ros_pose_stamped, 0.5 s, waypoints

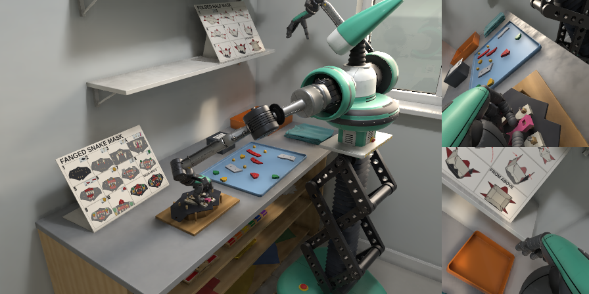R 509 -333 570, 0 0 -100, 99 10 0, 96, tips 15 -12 123, 21 106 124, 4 106 125, -13 107 122, -28 104 102. L 298 577 57, 5 -9 -99, -15 98 -10, 3, tips 19 -33 106, 19 -58 107, 6 -45 63, -10 -43 57, -22 -42 51. Base. Camera -637 1414 827, 65 -65 -40, -71 -70 -2
right_pose: {position: {x: 0.5087, y: -0.3334, z: 0.5696}, orientation: {x: 0.670, y: 0.742, z: -0.001, w: 0.000}}
right_gripper: {position: 0.0960}
right_thumb: {thumb_x: 0.0150, thumb_y: -0.0120, thumb_z: 0.1231}
right_index: {index_x: 0.0211, index_y: 0.1057, index_z: 0.1242}
right_middle: {middle_x: 0.0040, middle_y: 0.1063, middle_z: 0.1253}
right_ring: {ring_x: -0.0125, ring_y: 0.1067, ring_z: 0.1216}
right_little: {little_x: -0.0282, little_y: 0.1044, little_z: 0.1022}
left_pose: {position: {x: 0.2979, y: 0.5771, z: 0.0573}, orientation: {x: -0.078, y: 0.996, z: -0.049, w: 0.021}}
left_gripper: {position: 0.0027}
left_thumb: {thumb_x: 0.0192, thumb_y: -0.0334, thumb_z: 0.1065}
left_index: {index_x: 0.0187, index_y: -0.0575, index_z: 0.1075}
left_middle: {middle_x: 0.0063, middle_y: -0.0447, middle_z: 0.0632}
left_ring: {ring_x: -0.0104, ring_y: -0.0430, ring_z: 0.0569}
left_little: {little_x: -0.0221, little_y: -0.0417, little_z: 0.0513}
base: {forward: 0.0000, left: 0.0000, turn_left: 0.000}

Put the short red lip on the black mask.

left_pose: {position: {x: 0.2973, y: 0.5770, z: 0.0827}, orientation: {x: -0.078, y: 0.996, z: -0.049, w: 0.021}}
left_gripper: {position: 0.0041}
left_thumb: {thumb_x: 0.0182, thumb_y: -0.0334, thumb_z: 0.1065}
left_index: {index_x: 0.0177, index_y: -0.0605, index_z: 0.1075}
left_middle: {middle_x: 0.0063, middle_y: -0.0447, middle_z: 0.0692}
left_ring: {ring_x: -0.0102, ring_y: -0.0391, ring_z: 0.0627}
left_little: {little_x: -0.0210, little_y: -0.0392, little_z: 0.0577}
base: {forward: 0.0002, left: 0.0003, turn_left: 0.000}
